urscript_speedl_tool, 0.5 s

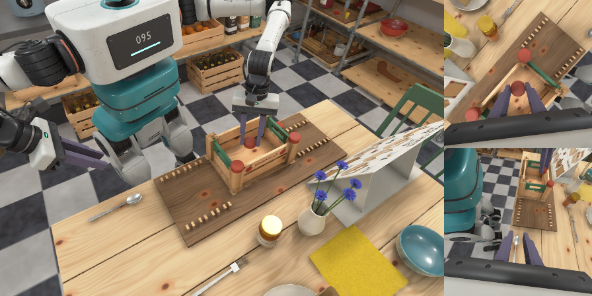R -325 560 422, 49 82 30, 52 0 -86, 27. L 99 626 554, -2 98 -18, -99 1 15, 40. Base. Camera 801, 1 77 64, 100 -1 0

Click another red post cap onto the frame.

speedl(in_tool([0.000, 0.000, 0.000, 0.00, 0.00, 0.00]), a=5) # right
rq_move(201) # right
speedl(in_tool([-0.051, 0.215, -0.020, 0.00, 0.00, 0.00]), a=5) # left
rq_move(195) # left
set_base([0.000, 0.000, 0.000])
